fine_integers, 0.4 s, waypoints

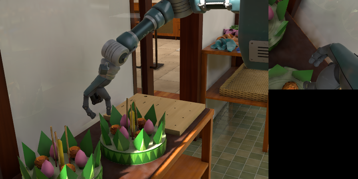R 576 77 137, -20 -5 -98, 93 30 -20, 43, tips 15 18 125, 24 75 125, 7 76 125, -10 41 63, -21 39 58. Base. Camera -67 937 601, 47 -81 -34, -87 -49 -4
57650,7746,13746,-17673,-24216,2355,4270,1503,1755,12467,2407,7487,12536,678,7564,12529,-952,4082,6323,-2125,3905,5770,0,0,0

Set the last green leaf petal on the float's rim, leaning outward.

55693,6328,23131,-17856,-24434,2010,5242,1538,1254,12456,2406,8044,12573,676,8082,12522,-951,3980,6646,-2125,3905,5970,0,0,-2
